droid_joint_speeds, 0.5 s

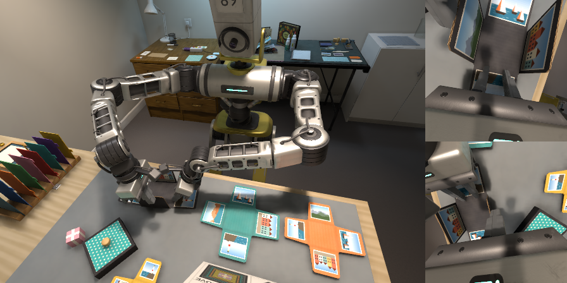R joints 103 42 -103 85 108 -81 -59, 503 -193 93, -2 17 -98, 99 17 1, 0. L joints 89 5 -99 86 88 -50 1, 426 -153 25, 8 -50 -86, -99 -16 0, 30. Torso joints 371. Base. Camera 771 114 634, -70 -24 -68, -26 96 -7

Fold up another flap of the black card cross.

[-0.01, 0.30, -0.14, 0.55, -0.14, 0.21, 0.22, 1.00, 0.00, 0.00, 0.00, 0.00, 0.01, 0.00, 0.00, 0.73, -0.003, 0.000, 0.000, 0.000]
